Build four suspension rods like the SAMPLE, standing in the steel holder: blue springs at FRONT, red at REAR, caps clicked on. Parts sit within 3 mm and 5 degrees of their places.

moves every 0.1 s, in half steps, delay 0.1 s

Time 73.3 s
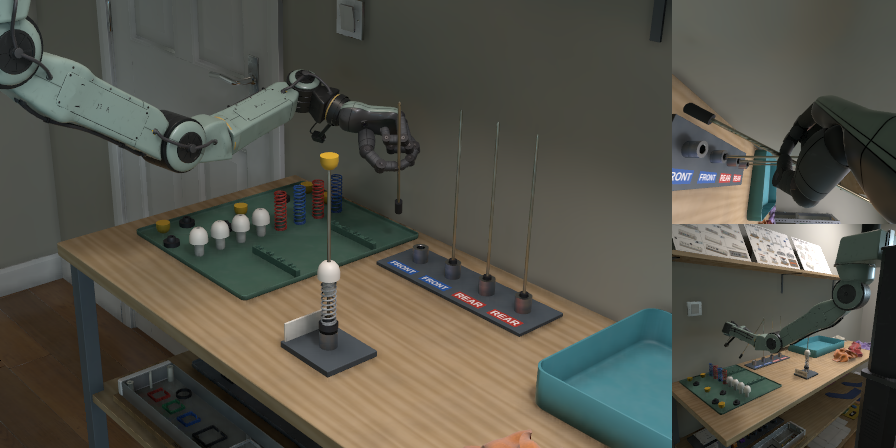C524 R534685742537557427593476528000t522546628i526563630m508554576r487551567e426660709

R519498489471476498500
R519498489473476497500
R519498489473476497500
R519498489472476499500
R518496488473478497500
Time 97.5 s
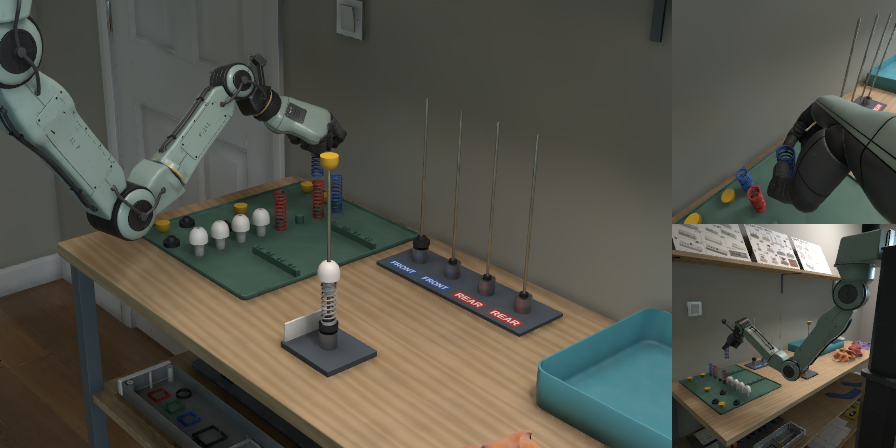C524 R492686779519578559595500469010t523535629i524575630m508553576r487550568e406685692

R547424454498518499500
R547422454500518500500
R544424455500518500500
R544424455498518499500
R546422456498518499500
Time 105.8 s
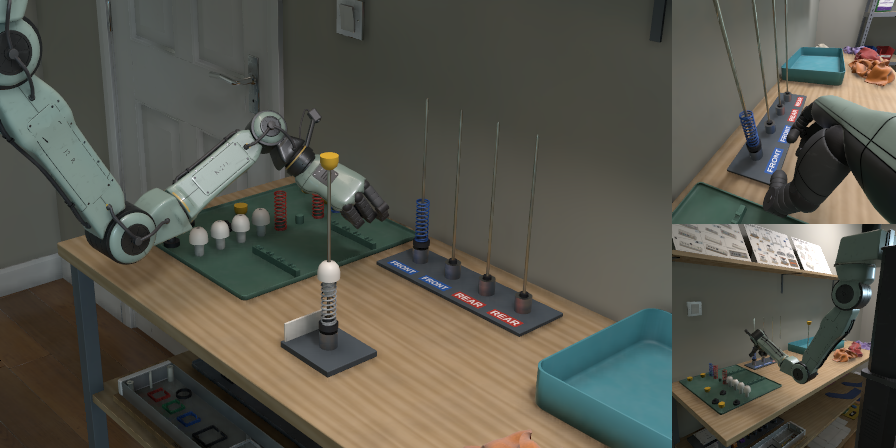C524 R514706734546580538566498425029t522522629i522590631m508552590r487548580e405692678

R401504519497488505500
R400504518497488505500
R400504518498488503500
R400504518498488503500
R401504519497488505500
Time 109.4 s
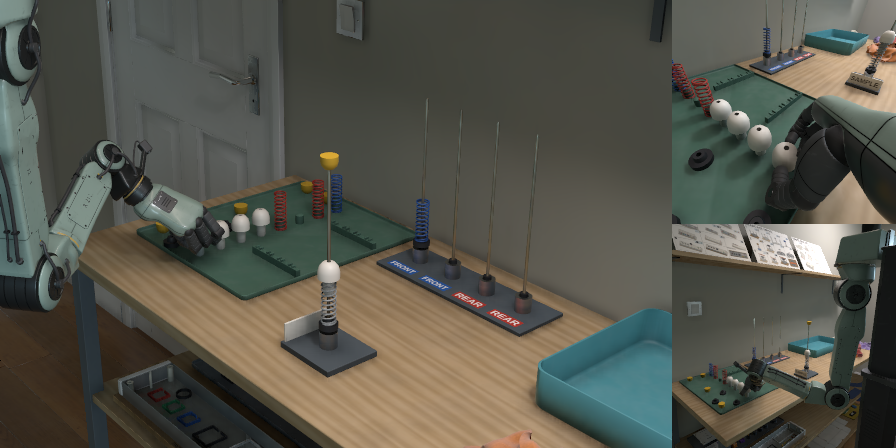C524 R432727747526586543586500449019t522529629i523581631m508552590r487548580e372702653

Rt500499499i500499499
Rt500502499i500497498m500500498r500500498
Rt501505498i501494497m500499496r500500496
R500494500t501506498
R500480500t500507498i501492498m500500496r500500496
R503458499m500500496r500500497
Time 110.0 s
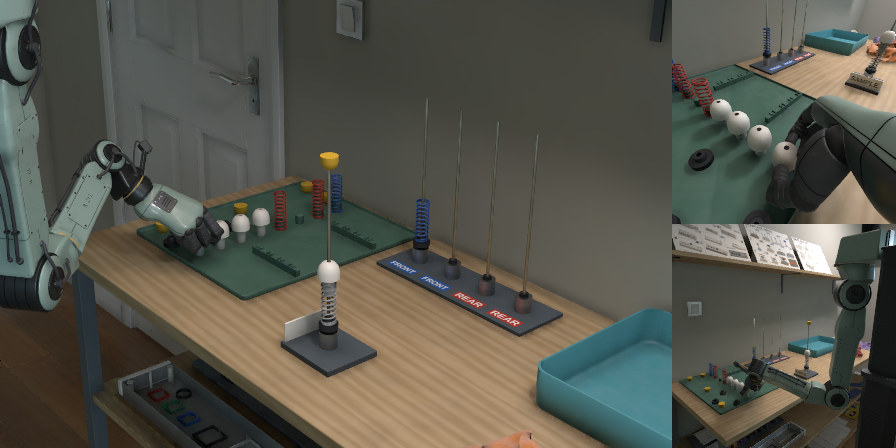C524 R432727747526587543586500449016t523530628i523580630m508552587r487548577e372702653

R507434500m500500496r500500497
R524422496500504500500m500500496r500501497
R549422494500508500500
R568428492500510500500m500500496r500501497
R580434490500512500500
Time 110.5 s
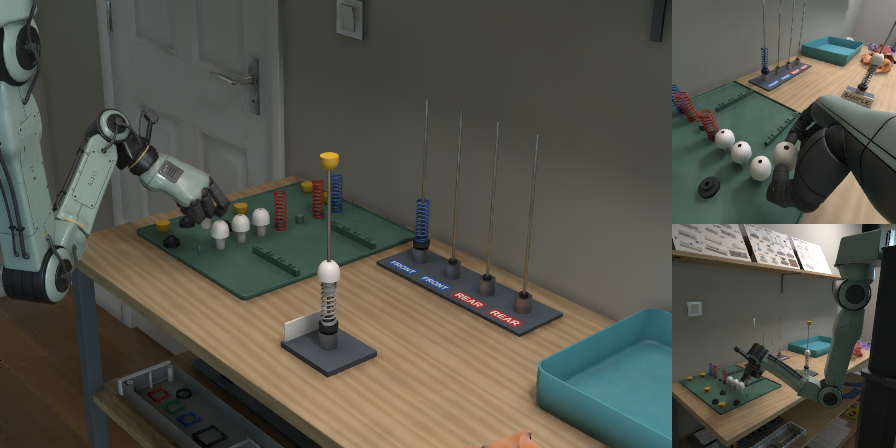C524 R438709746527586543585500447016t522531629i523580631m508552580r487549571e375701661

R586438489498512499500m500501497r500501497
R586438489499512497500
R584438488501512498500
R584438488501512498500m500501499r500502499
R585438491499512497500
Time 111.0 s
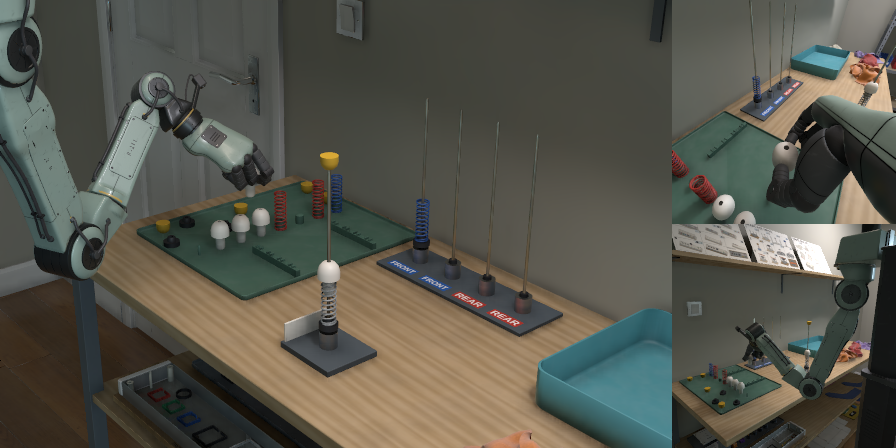C524 R462691743531586540579501438016t522531629i523580631m508553576r487550568e386697677

R585438491498512499500
R584440488498514499500
R584438488501514498500
R584438488501512498500
R584438488499512497500
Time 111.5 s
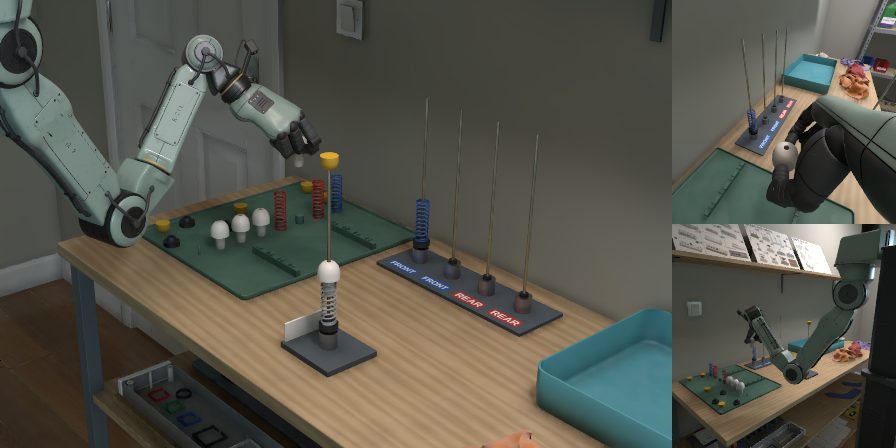C524 R483675741535586536571500430016t522531629i523580631m508554576r487552567e404687691

R586438489499512497500
R585438491501512498500
R583438490501512498500
R584438488501510498500
R584438488501510498500
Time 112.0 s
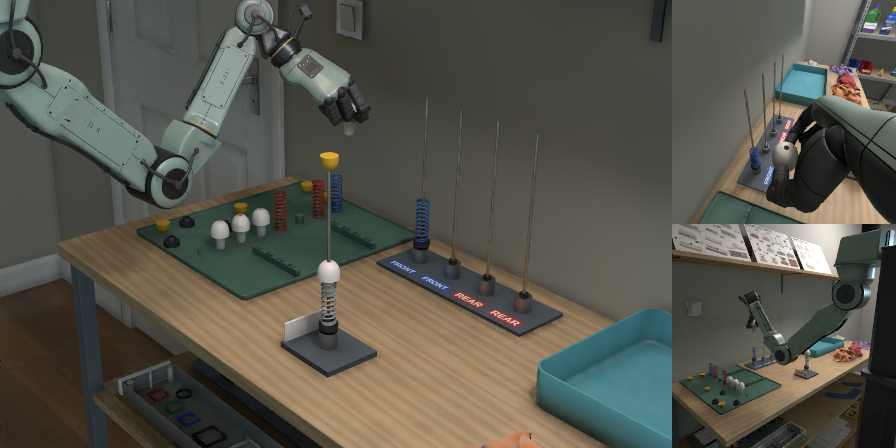C524 R510656738540586531562500422016t522531629i523580631m508554576r487552567e423671699

R586438489499512497500
R582442491499512497500
R574446493501510498500
R559456493501508498500
R539470495501506498500
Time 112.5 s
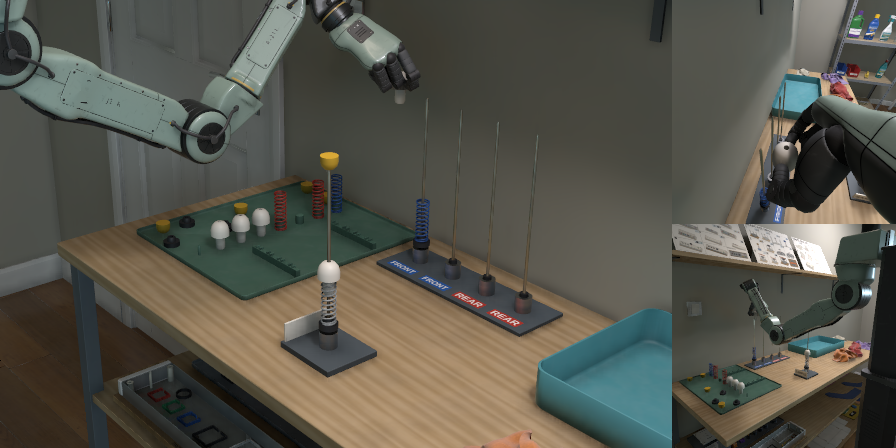C524 R531641735543586527554500416016t522531629i523580631m508554576r487552567e440651703

R520484499
hold
hold
hold
R500500500
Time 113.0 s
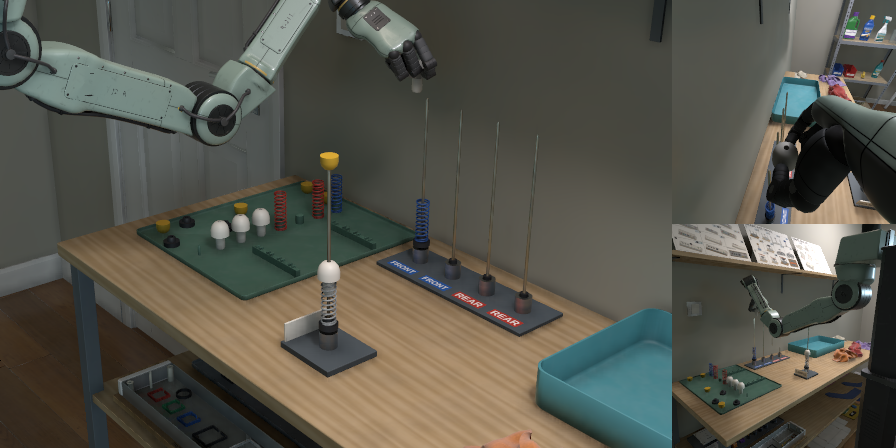C524 R539636734544586526551500414016t522531629i523580631m508554576r487552567e443645704

R506502502
R514504507
R521506511
R525510514501500498500
R518512512
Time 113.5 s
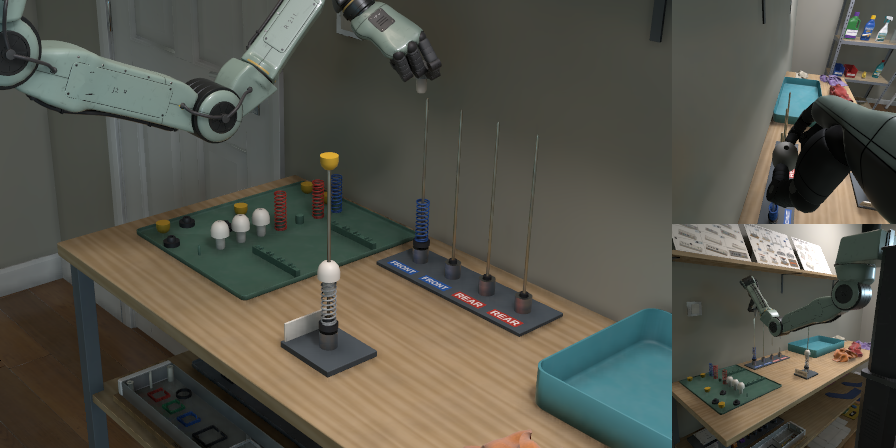C524 R541636735544586526551500414016t522531629i523580631m508554575r487552567e444643704

R508512505
R502514501
R500516500
R500520500
R500532500
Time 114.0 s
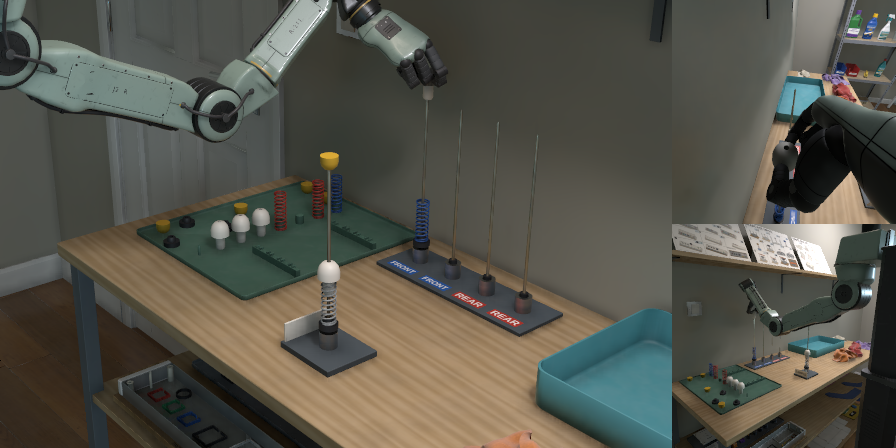C524 R545641737545585526551500414016t522531629i523580631m508554576r487552567e444643704

R500552500
R500574500
R500590500
R500596500
R500600500
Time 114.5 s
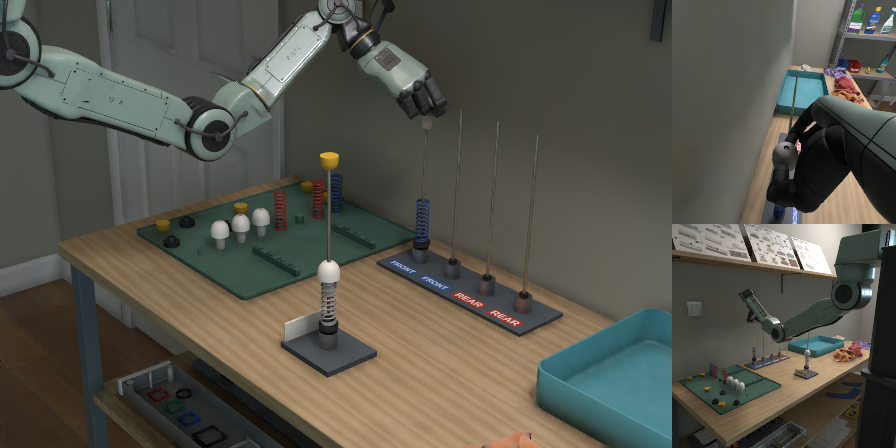C524 R545657738545585526551500414016t522531629i523580631m508554576r487552567e440652701

R500600500
R500594500
R498586499
R498568499
R500542500
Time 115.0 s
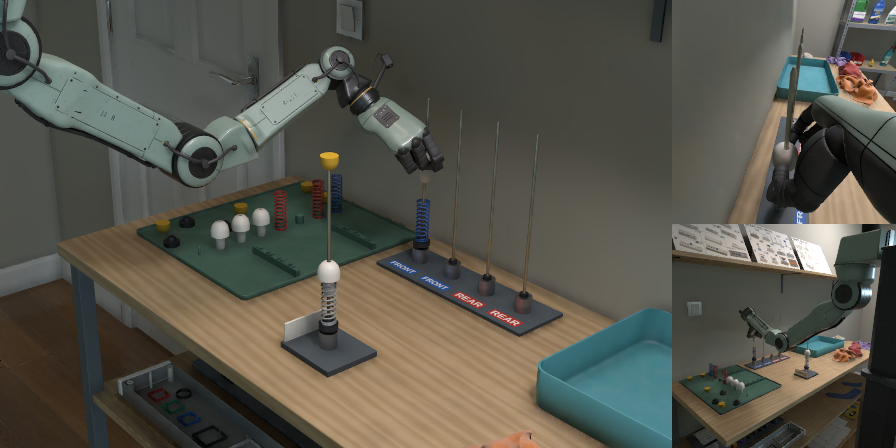C524 R545684738545585526551500414016t522531629i523580631m508554576r487552567e435663697

R500522500
hold
hold
hold
hold
R498506499
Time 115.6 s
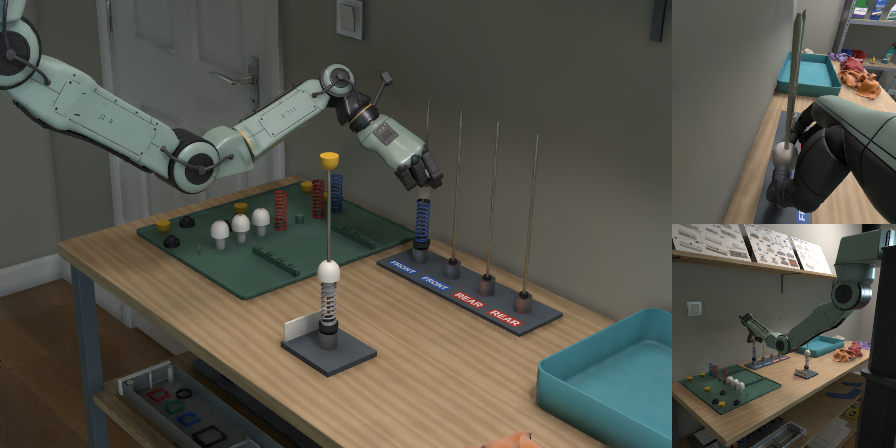C524 R545691738545585526551500414016t522531629i523580631m508554576r487552567e434664696

R498512499
R500514500501500498500
R500516500
R498524499
R498530499
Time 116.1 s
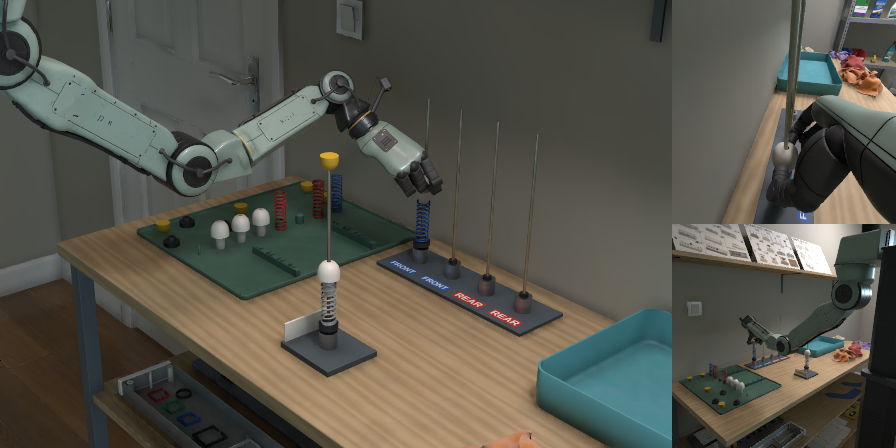C524 R545694738545585527551500414016t522531629i523580631m508554575r487552567e433666695

R500528500
R500520500
R500510500
hold
hold
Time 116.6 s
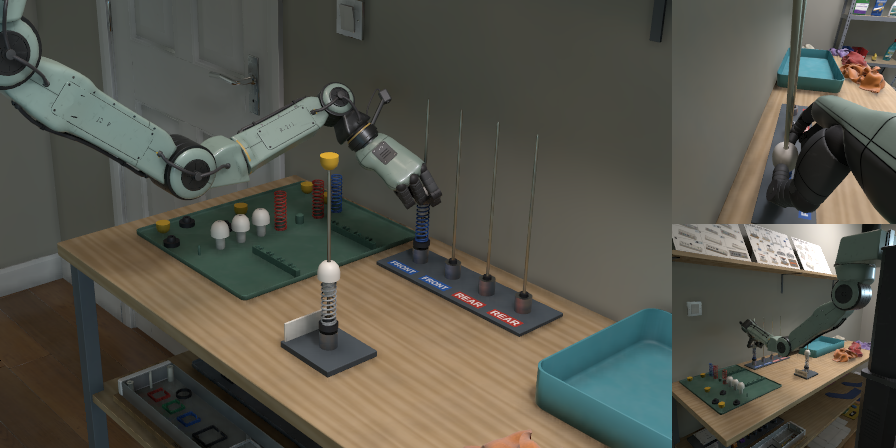C524 R545700737546585527551500414016t522531629i523580631m508554576r487552567e432667695

Rt500503499i501495498
Rt501500500i500499500
Rt500499500i500501500
hold
Rt500499500i500501500
Rt500498500i500501500
Rt499494501i499505499m500500501r500500501
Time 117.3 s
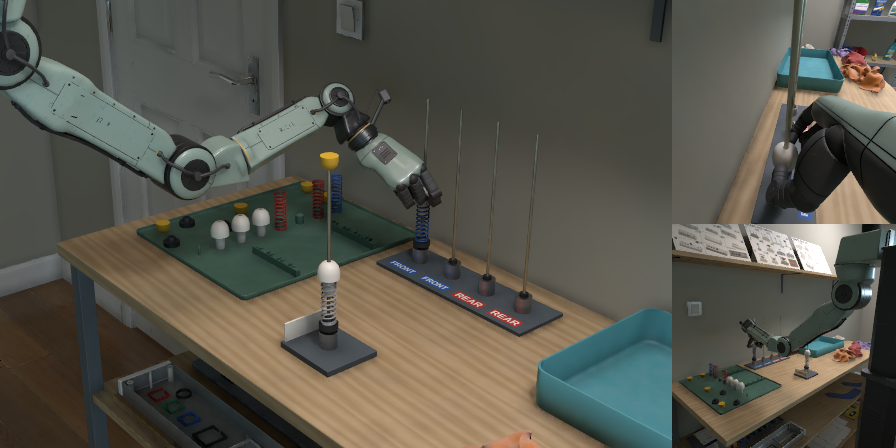C524 R545700737545585527551500414019t523530629i523582631m508554576r487552567e432667695

Rt499491501i499509499m500499506r500498505
Rt499494500i499507499m500498509r500498506
Rt500498499i500503500m500498509r500499506
Rt500501499m500500507r500499506
Rm500501505r500499506
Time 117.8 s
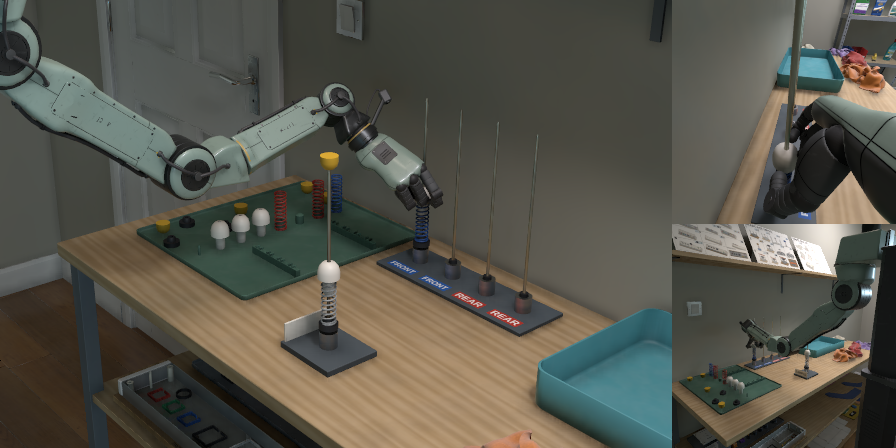C524 R545700737545585527551500414030t522521629i522590630m508551584r487550573e432667695

Rr500499504
Rr500499502
hold
hold
R488500492t500501500r500500501
R476500482t500504500i500496499m500500499r500500499
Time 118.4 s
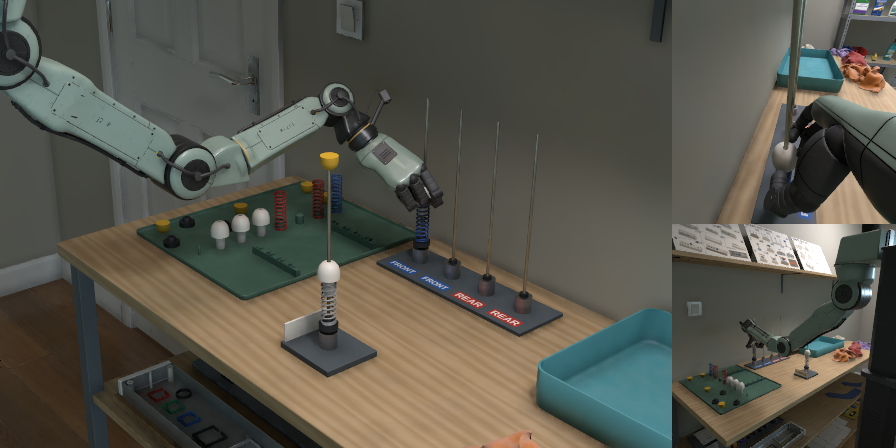C524 R545700737545585527551500414030t522522629i522590630m508552589r487548579e432667695

R454502475t500501500i500498500m500500501r500500501
R432504472500498500500t500501500i500498500m500500501r499500500
R414508489500496500500r500500501
R402512510499494502500
R399516523497492501500
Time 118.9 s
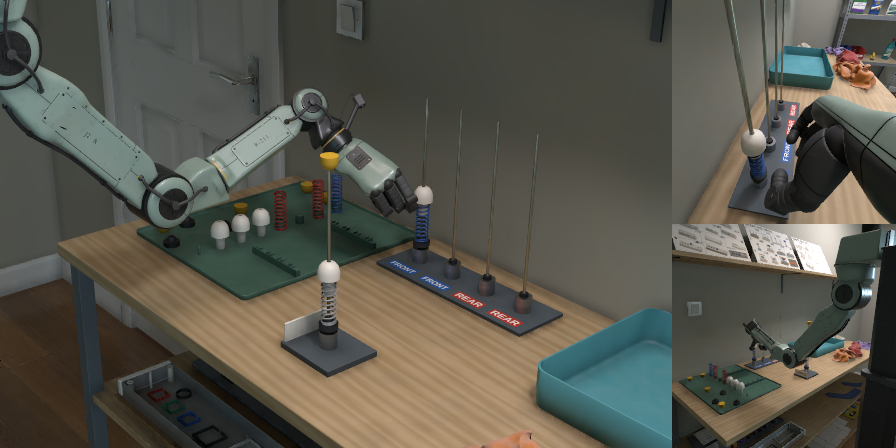C524 R530700732545585528553500415026t522525629i522587630m508552590r486548580e421680688

R400518525499492502500
R399516527499492502500
R399516527499492502500
R397516526499492502500
R399516527499492502500
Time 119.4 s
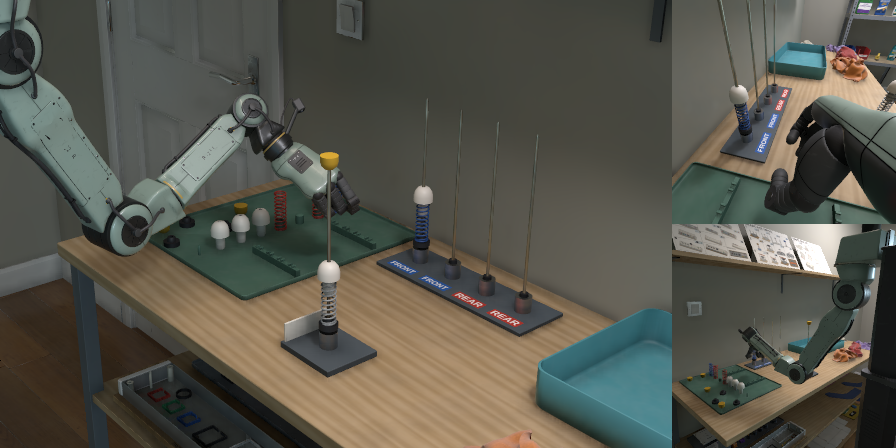C524 R501705738543585531559499419026t522525629i522587630m508552590r487548580e403690684

R399516527499492502500
R399516527499492502500
R399516527501492503500
R397516526501492503500
R397514526499490502500
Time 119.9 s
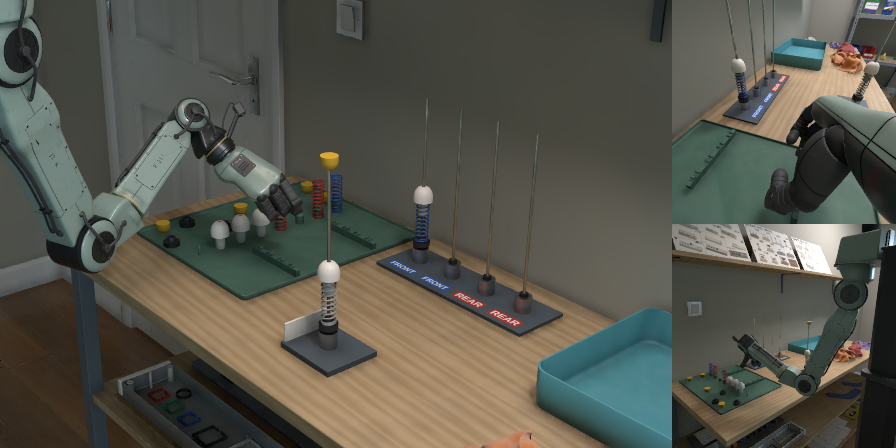C524 R473709745540585533565499424026t522525629i522587630m508552590r487548580e388696678

R399516527498490503500
R399516527499492502500
R399516527499492502500
R399516527501492503500
R399516527501492503500
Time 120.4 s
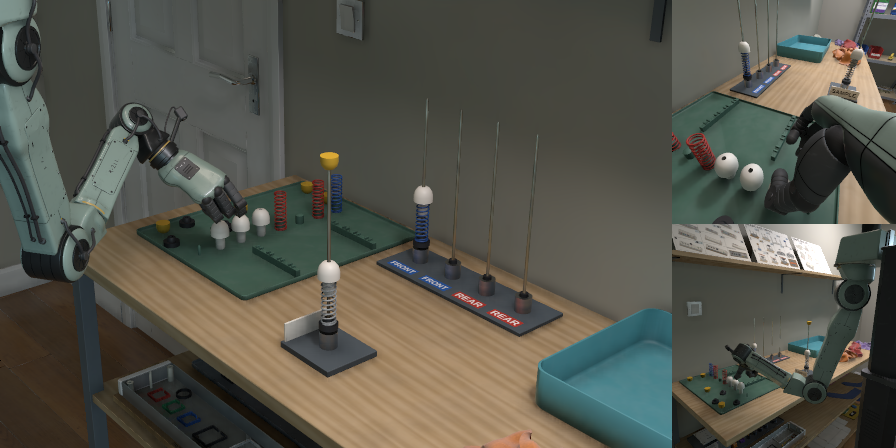C524 R444713752537586535571499429026t522525629i522587630m508552590r487548580e378699674

R402518526498490503500
R407522525498492503500
R433538518501494503500
R459550512
R480546506
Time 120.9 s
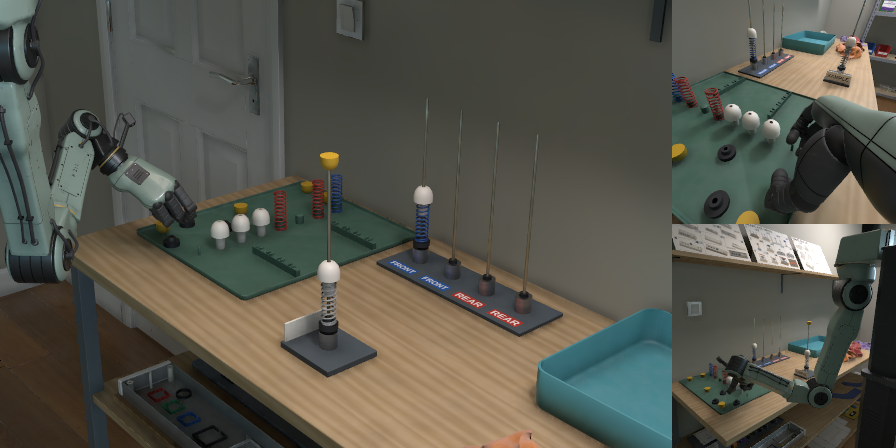C524 R419719758534586538575499434026t522525629i522587630m508552590r487548580e371699672

R493534503499498502500
R499518502
R500504500
hold
hold
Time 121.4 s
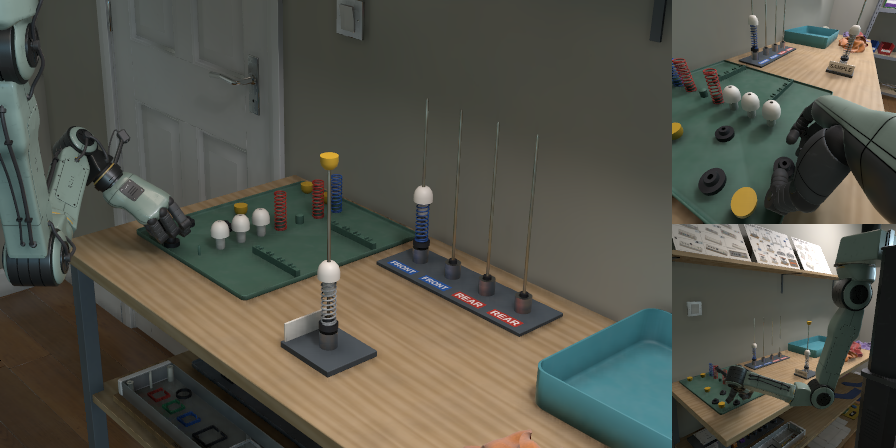C524 R416727759533587538576500435026t522525629i522587630m508552590r487548580e371700671

R500506500
R500516500
R501526498
R499530497
R498526499
R500520500
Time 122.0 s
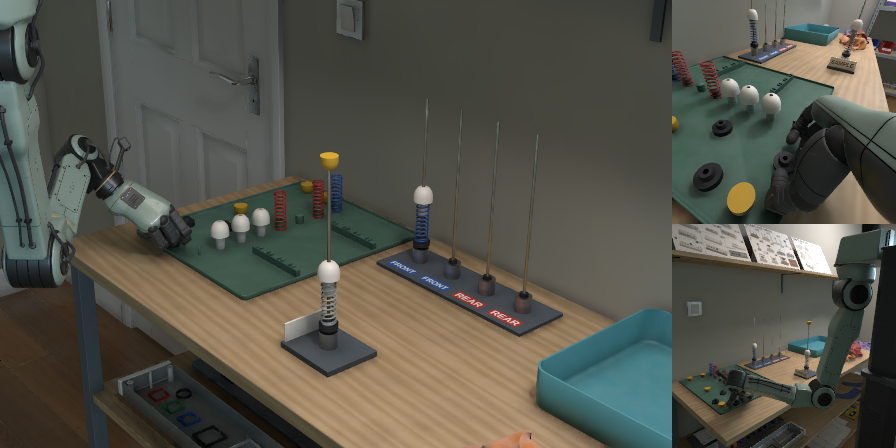C524 R416732758533587538576500435026t522525629i522587630m508552590r487548580e371700669

hold
hold
hold
R500492500
R500482500
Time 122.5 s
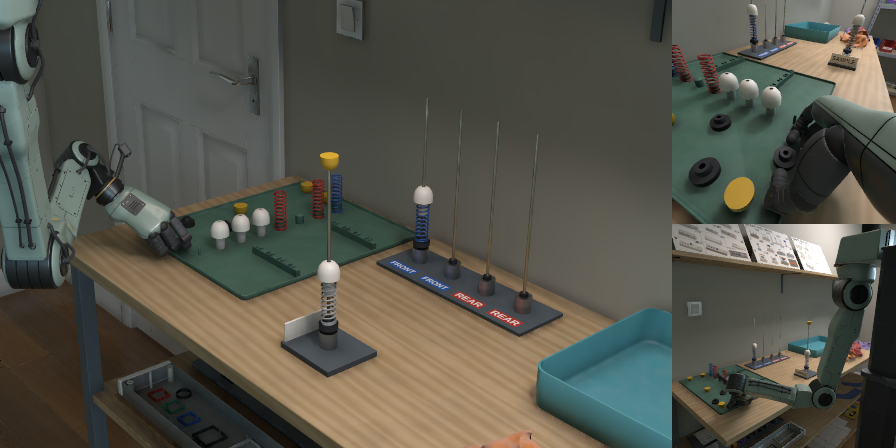C524 R416734758533587538576500435026t522525629i522587630m508552590r487548580e371700669

R500468500
R500458500
R500466500
R500480500
R500496500
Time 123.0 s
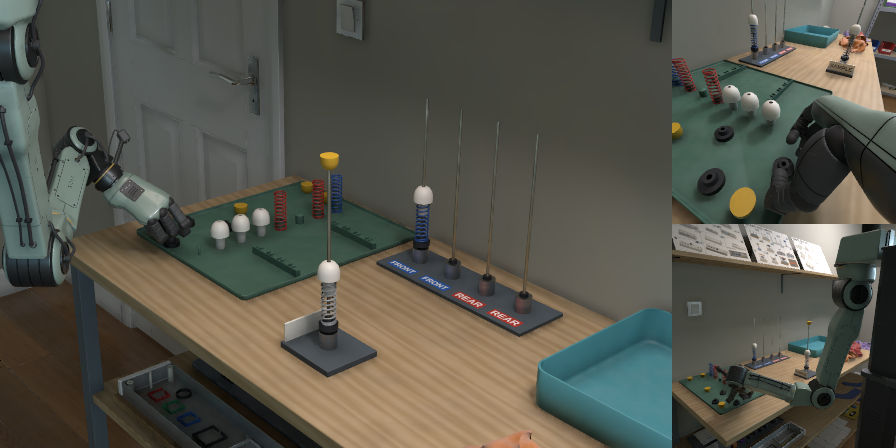C524 R416726758532587538576500435026t522525629i522587630m508552590r487548580e371700670

R500508500
R500508500
hold
hold
R500508500
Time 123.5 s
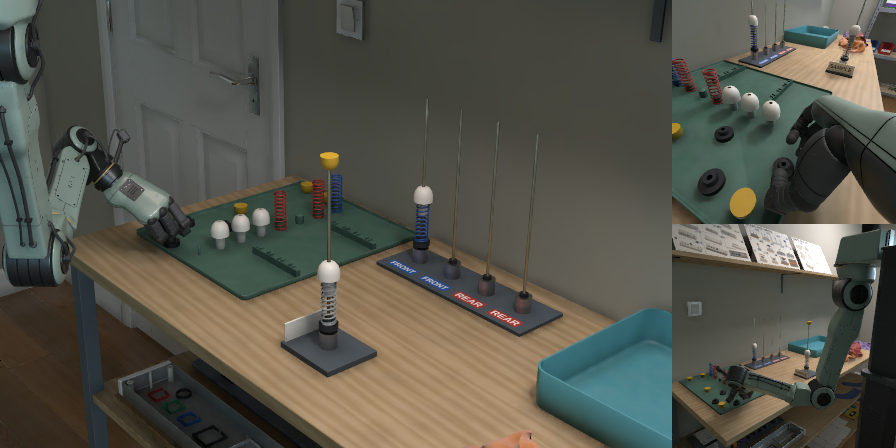C524 R416726758533587538576500435026t522525629i522587630m508552590r487548580e371700671

R500516500
R502526501
R502532501
R500528500
R500518500
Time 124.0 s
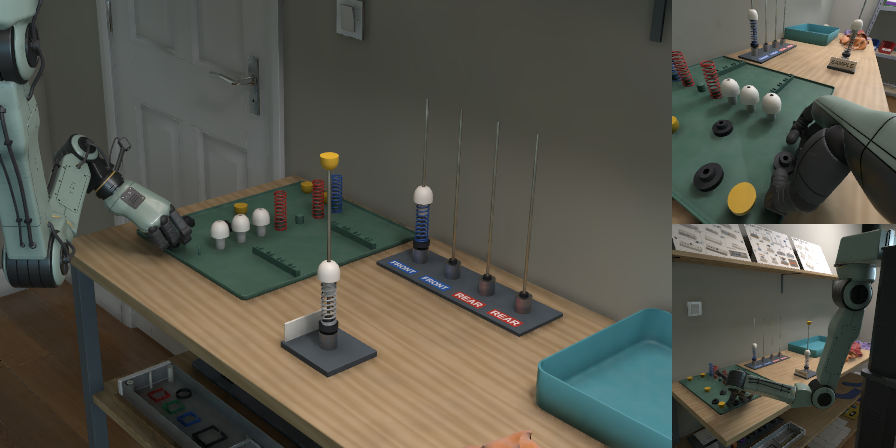C524 R417732759533587537576499435026t522525629i522587630m508552590r487548580e371700670

R498508499
hold
R500500500
hold
Rt500502500i500499500
Rt500505500i500495500
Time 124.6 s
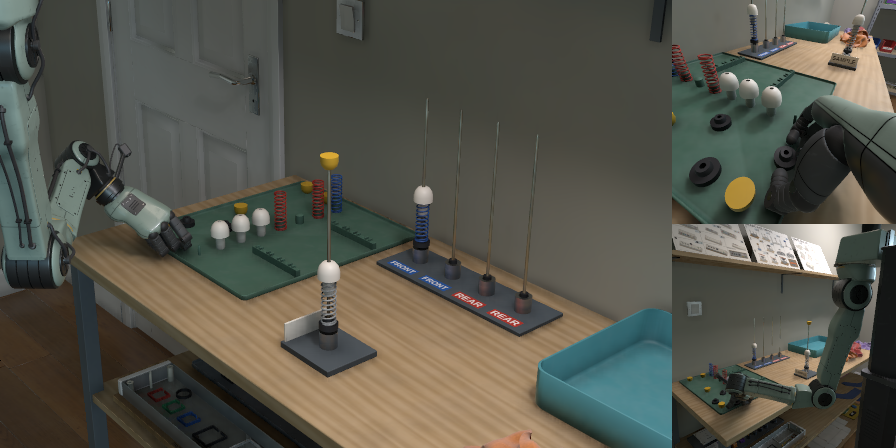C524 R416734759533587538576500435026t522525629i522587630m508552590r487548580e371700669

hold
Rt500504500i500495500
Ri500495500
Rt500502500
Ri500498500
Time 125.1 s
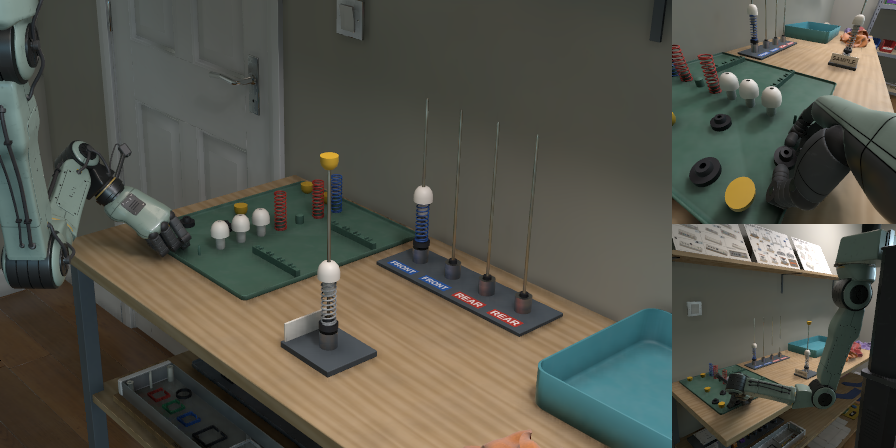C524 R416734759533587538576500435017t522530629i523580630m508552590r487548580e371700669

Rt500500499m500500499r500500499
Rt501503498i501496498m500500496r500500496
Rt501506498i501494497
R500498500m500500496r500500496
R500488500t500506498i501493498m500500496r500500497
R503472499m500500496r500500497
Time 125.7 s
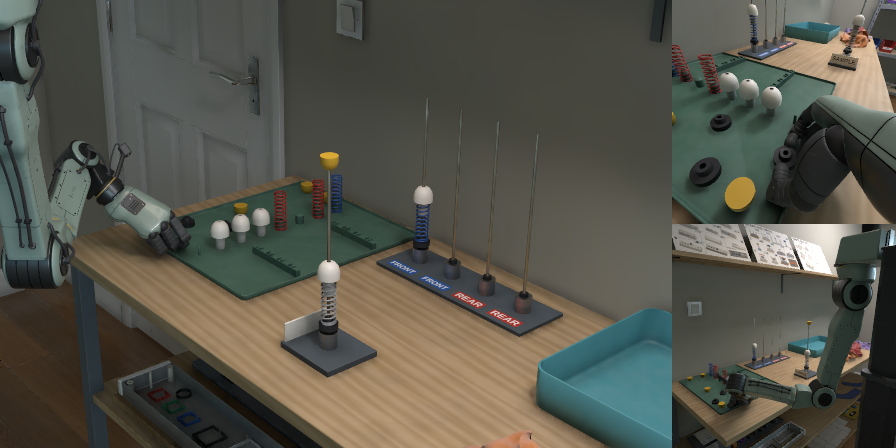C524 R416734759533587538576500435014t523532628i523579629m508553585r487548575e371700669

R513454494t500506498i501492498m500500496r500500497
R528444490t500506498m500500496r500501497
R553446477500498500500m500500496r500501497
R576450468
R586452463m500501497r500501497
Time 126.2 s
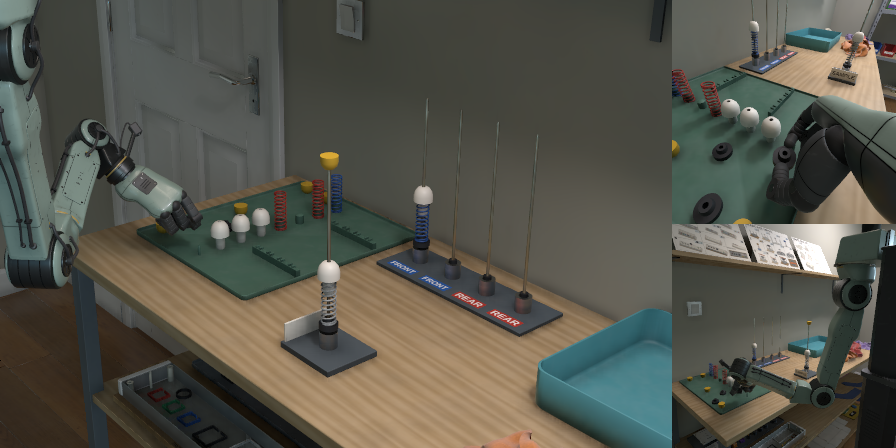C524 R425721755532587538577500436014t523532629i523578630m508553578r487549570e372700669

R589454463501498498500
R588454464
R589452463501498498500r499502499
R589452463
R589452463
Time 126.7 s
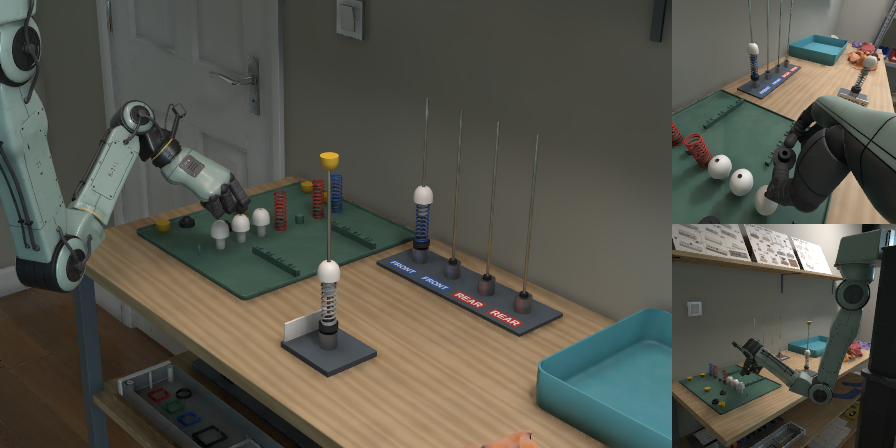C524 R450707745530587539578501438014t523532629i523578631m508554576r486551567e378700668

R588452464499498497500
R588452464
R589452463498498499500
R591450464
R589452463501500498500
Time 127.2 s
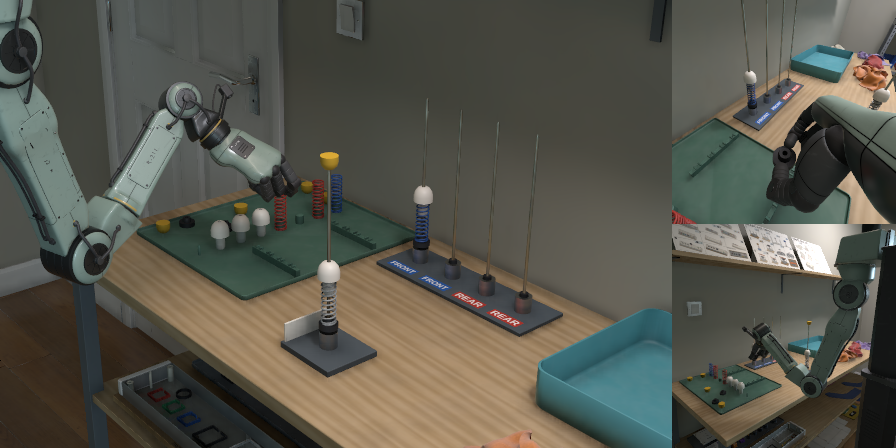C524 R475694735529587540580501440014t523532629i523578631m508554576r486552567e388698672

R588452464501498498500
R588452464
R587452461
R587452461501498498500
R588452464
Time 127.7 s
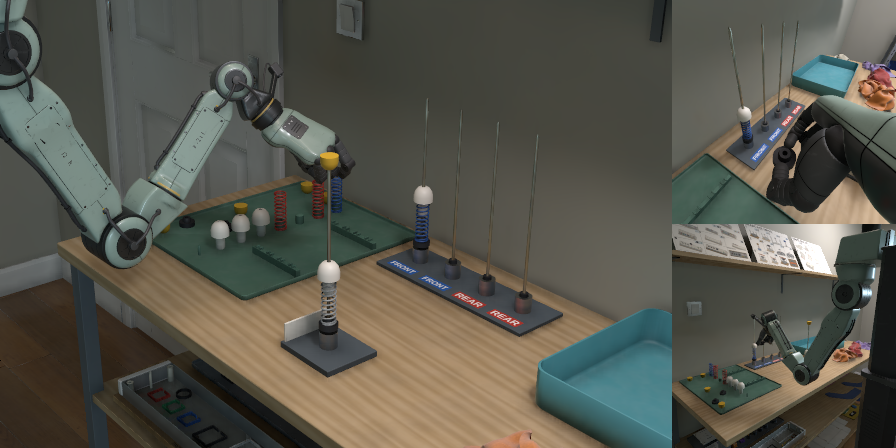C524 R500681725529587541581501441014t523532629i523578631m508554576r486552567e405692677

R589452463
R589452463498498499500
R588452464
R588452464501498498500
R588452464
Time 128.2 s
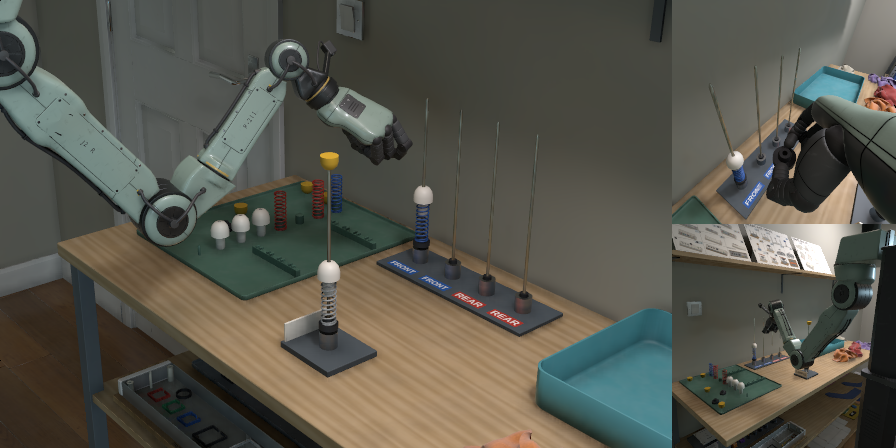C524 R522669716528587541582501443014t523532629i523578631m508554576r486552567e425681678

R587452461501498498500
R589450463
R588450464500498500500
R588452464
R586452463
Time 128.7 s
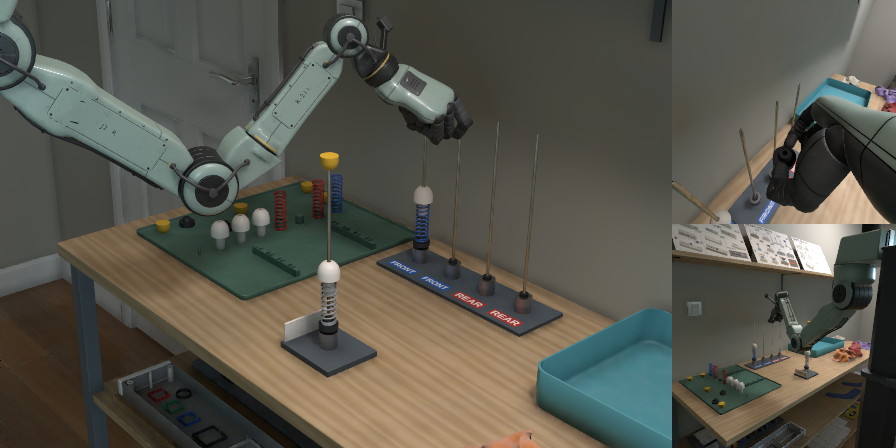C524 R550654705526587542584501446014t523532629i523578631m508554576r486552567e445665674

R581456467501498498500
R571460472
R551472481
R531482489
R514492497
